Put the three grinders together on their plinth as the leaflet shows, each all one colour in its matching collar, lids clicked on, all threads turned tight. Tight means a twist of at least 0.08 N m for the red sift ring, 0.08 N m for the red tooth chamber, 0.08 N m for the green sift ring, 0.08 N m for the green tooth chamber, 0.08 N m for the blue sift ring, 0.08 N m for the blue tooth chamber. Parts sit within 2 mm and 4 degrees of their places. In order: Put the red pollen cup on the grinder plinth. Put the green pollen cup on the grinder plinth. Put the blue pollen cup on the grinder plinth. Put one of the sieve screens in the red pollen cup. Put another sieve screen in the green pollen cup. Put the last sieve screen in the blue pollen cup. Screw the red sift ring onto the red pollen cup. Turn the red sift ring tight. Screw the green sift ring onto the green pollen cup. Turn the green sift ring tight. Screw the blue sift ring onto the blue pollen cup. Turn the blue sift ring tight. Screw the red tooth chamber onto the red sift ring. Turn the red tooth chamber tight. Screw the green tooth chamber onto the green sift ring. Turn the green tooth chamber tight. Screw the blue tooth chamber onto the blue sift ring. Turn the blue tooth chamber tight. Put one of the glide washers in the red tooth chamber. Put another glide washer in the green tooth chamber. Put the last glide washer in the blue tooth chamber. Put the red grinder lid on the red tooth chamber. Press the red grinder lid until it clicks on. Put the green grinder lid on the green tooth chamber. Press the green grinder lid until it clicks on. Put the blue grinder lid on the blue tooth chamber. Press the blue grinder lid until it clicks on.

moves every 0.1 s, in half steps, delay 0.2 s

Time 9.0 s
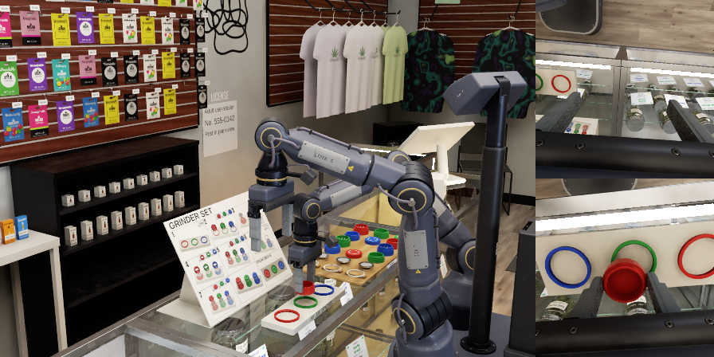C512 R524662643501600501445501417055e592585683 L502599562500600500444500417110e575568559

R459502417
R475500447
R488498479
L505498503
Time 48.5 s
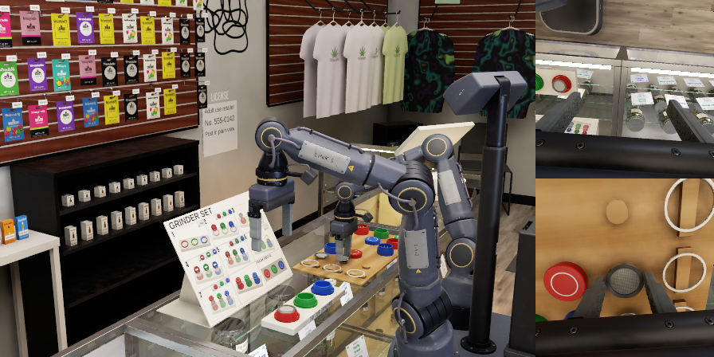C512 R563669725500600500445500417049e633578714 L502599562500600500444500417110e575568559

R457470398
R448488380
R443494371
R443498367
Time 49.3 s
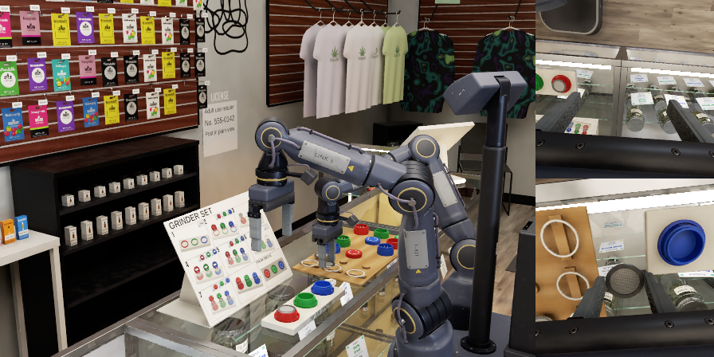C512 R544660682501600500445501417049e617577703 L502599562500600500444500417110e575568559

R445504372
R449508379
R457510394
R471508428
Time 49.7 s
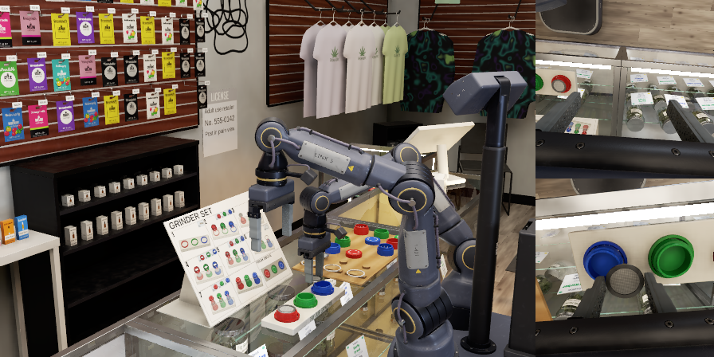C512 R532661655501600500445501417049e601582692 L502599562500600500444500417110e575568559

R486504462
R495500487
hold
hold
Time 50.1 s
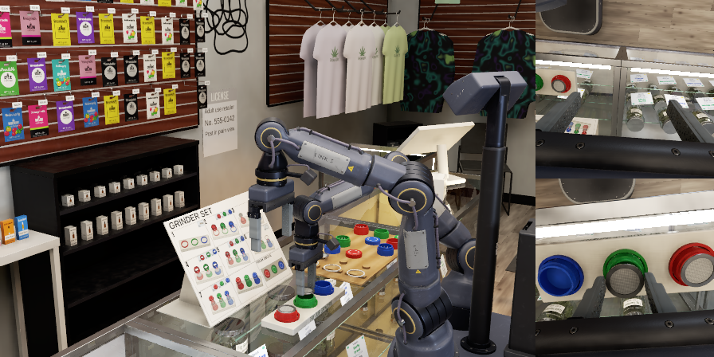C512 R526663642501600500444501417049e591586682 L502599562500600500444500417110e575568559

hold
hold
hold
R504498504
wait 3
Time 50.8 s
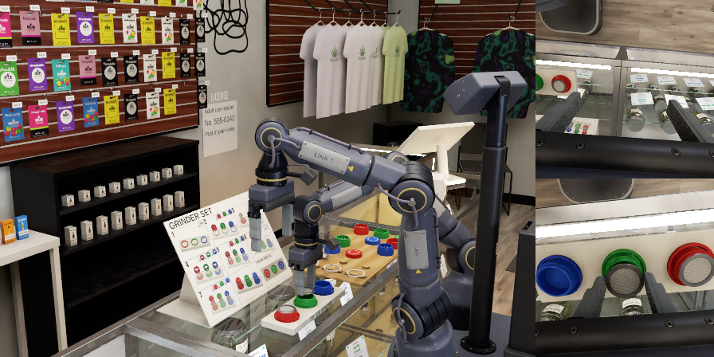C512 R526662642500600500445500417049e591586682 L502599562500600500444500417110e575568559

R503502499
R503508499
R504510502
R504510502
R502510501
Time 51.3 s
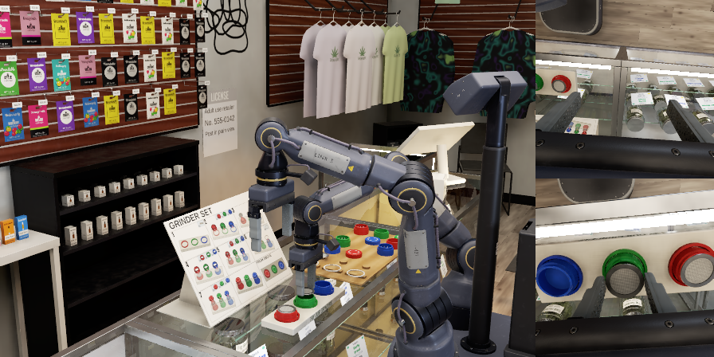C512 R526663642500600500445500417049e591586682 L502599562500600500444500417110e575568559

R503508499
R502506501
R504504502
hold
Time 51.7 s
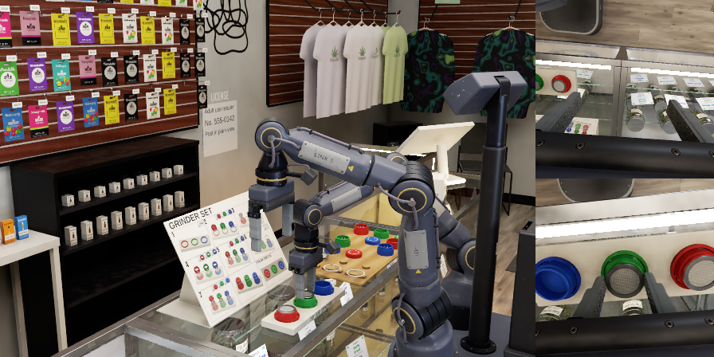C512 R526665642500600500445500417049e590587682 L502599562500600500444500417110e575568559

R504500500
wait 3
R502500501500500500519
Re497506505
hold
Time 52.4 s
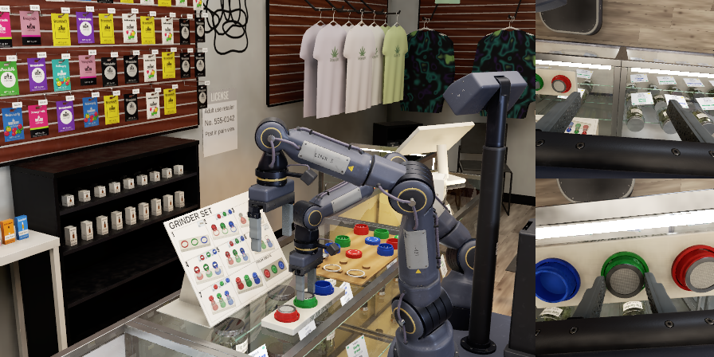C512 R526666642500600500445500417049e590587682 L502599562500600500444500417110e575568559

hold
hold
hold
hold
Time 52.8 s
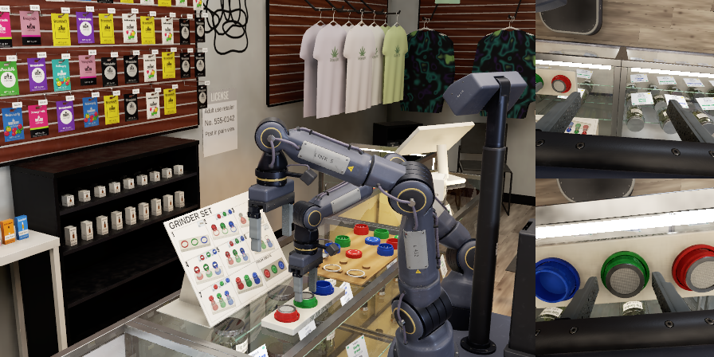C512 R526666642500600500445500417068e590587683 L502599562500600500444500417110e575568559

hold
R503488504
R506474510
R511452537
R517440569
R525450604
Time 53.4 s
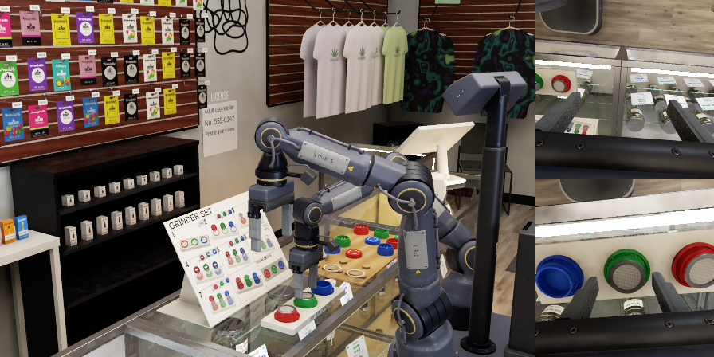C512 R526663643500600500445500417068e591587683 L502599562500600500444500417110e575568559

R529472626
R531488640
R532496639e553494564
R533502637
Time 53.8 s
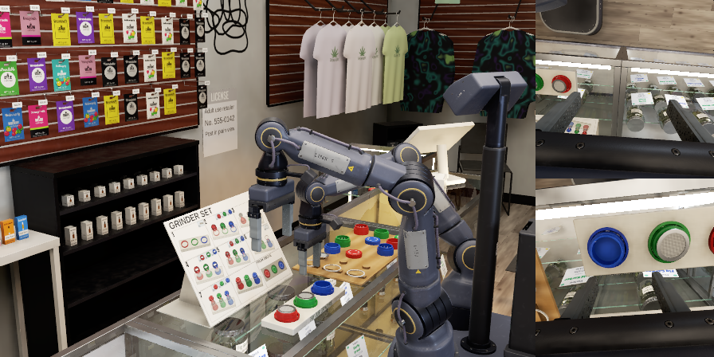C512 R531655666500600500445500417068e601582693 L502599562500600500444500417110e575568559

R533508637
R532516639
R531524640
R531530640
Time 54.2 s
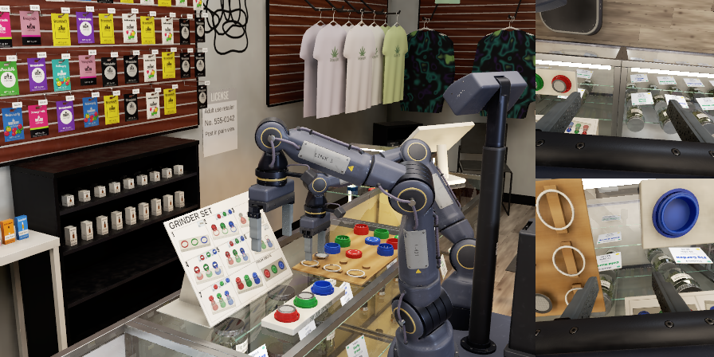C512 R537656694500600500445500417068e612581705 L502599562500600500444500417110e575568559

R532534639
R529532630e518524545
R526528613e514526540
R518518580
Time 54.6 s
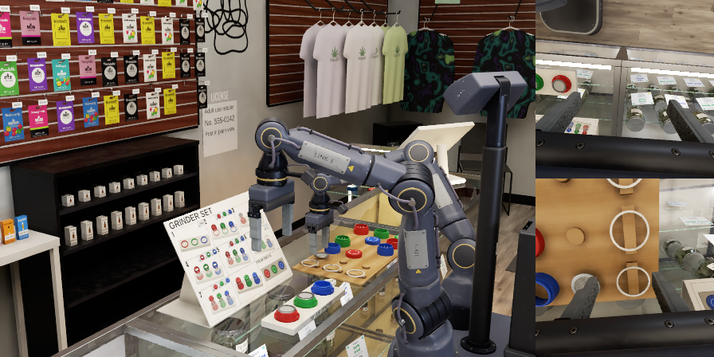C512 R543662722500600500445500417068e618583713 L502599562500600500444500417110e575568559

R512508544
R505500516
hold
hold
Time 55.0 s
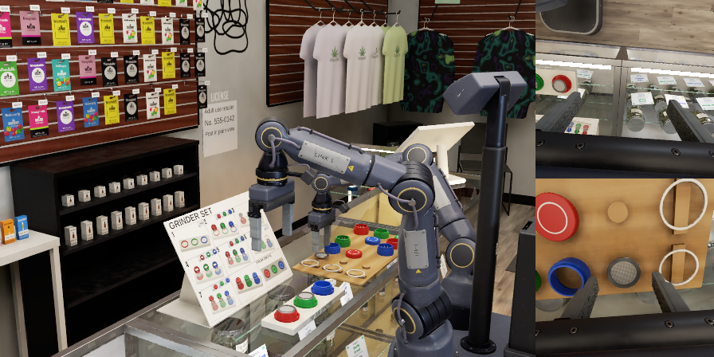C512 R546666737500600500445500417068e620587719 L502599562500600500444500417110e575568559

hold
hold
hold
R500500496
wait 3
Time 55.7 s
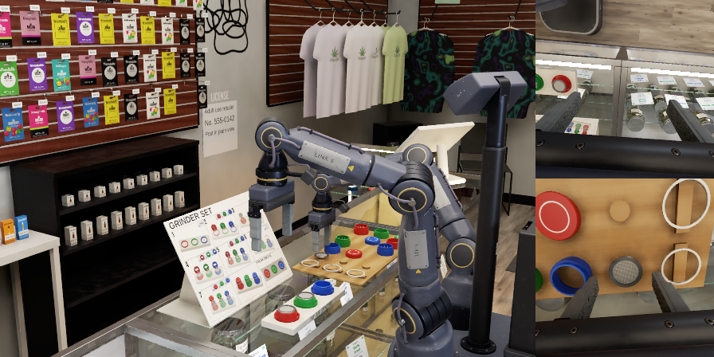C512 R546666737500600500445500417068e620587720 L502599562500600500444500417110e575568559

R504506500
R504514500
R503520499
R503522499
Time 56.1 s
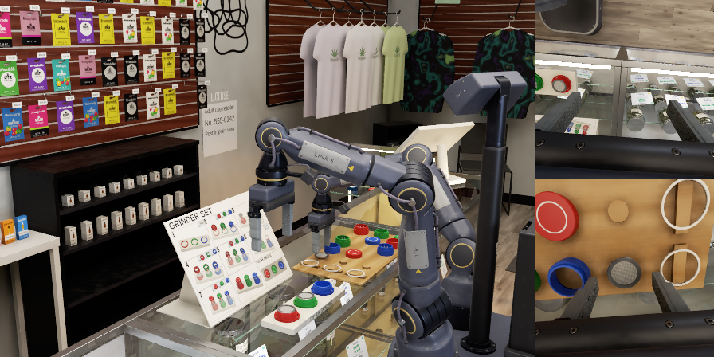C512 R546667737500600500445500417068e620587720 L502599562500600500444500417110e575568559

R503520499
R503516499
hold
hold
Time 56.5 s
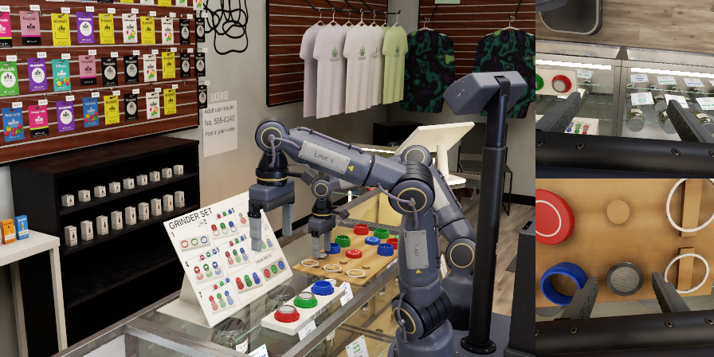C512 R546671737500600500445500417068e619588720 L502599562500600500444500417110e575568559

hold
hold
R503500499500500500479
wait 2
R502498501
hold
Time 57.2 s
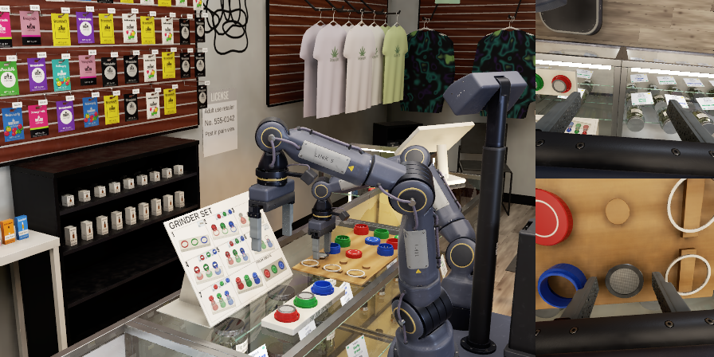C512 R546672737500600500445500417068e619589721 L502599562500600500444500417110e575568559

hold
R503496499
R501488498
R502476496
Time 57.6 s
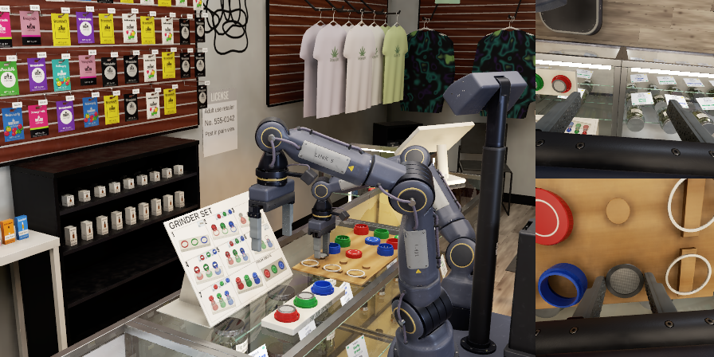C512 R546672737500600500445500417049e619589721 L502599562500600500444500417110e575568559

R500456482
R500440464
R496448427
R492466394
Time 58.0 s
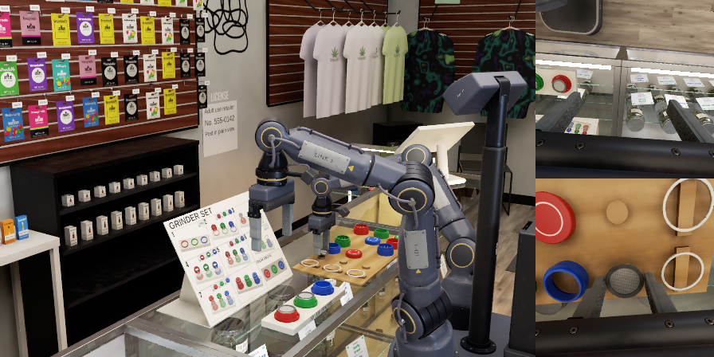C512 R546667736500600500444500417049e620587719 L502599562500600500444500417110e575568559

R491486370
R491494366
R491498364e482488469
R491498364e475492470
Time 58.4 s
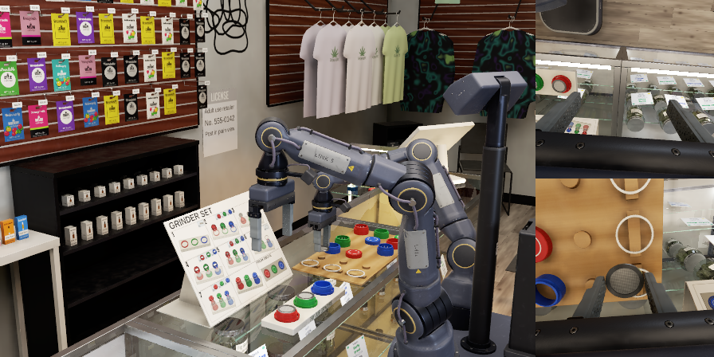C512 R544660716500600500445500417049e620582712 L502599562500600500444500417110e575568559

R491500361e469494464
R491504361e462494459
R491508373e460500460
R493510387
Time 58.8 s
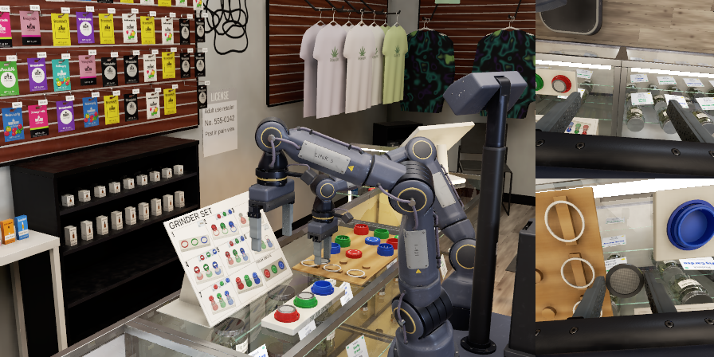C512 R542660687500600500444501417049e615579705 L502599562500600500444500417110e575568559

R496510422
R498506459499500502500
R501502485
hold
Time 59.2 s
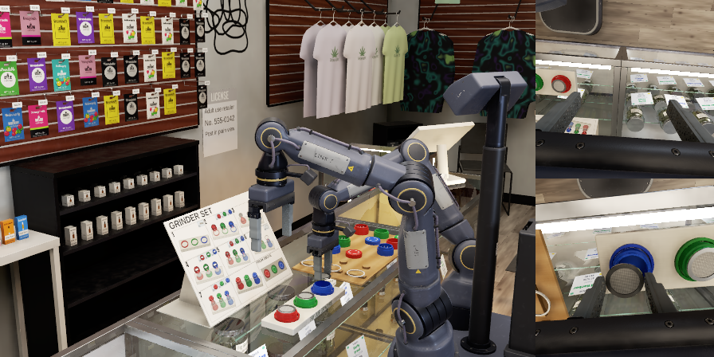C512 R540662665501600500445501417049e607579697 L502599562500600500444500417110e575568559

hold
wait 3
R503498504
hold
R503498504
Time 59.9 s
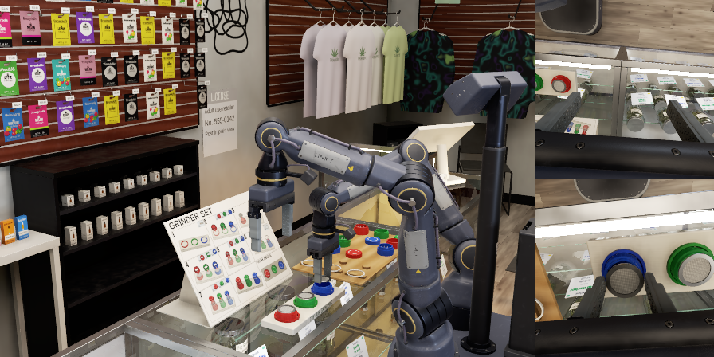C512 R540662663500600500445500417049e607579696 L502599562500600500444500417110e575568559

hold
hold
R504504502
R504508502
R504510502
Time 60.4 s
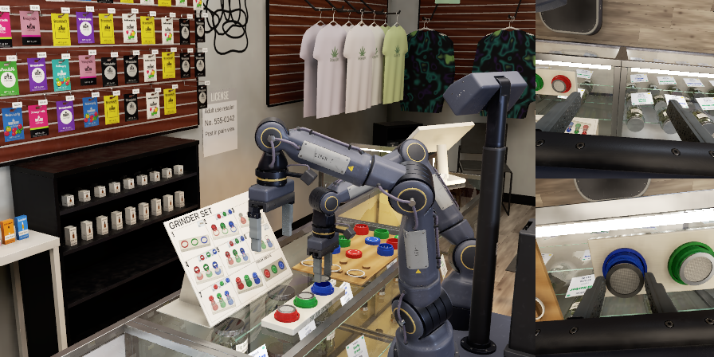C512 R540662663500600500445500417049e607579696 L502599562500600500444500417110e575568559

R502510501
R503510499
R503510499
R504508500
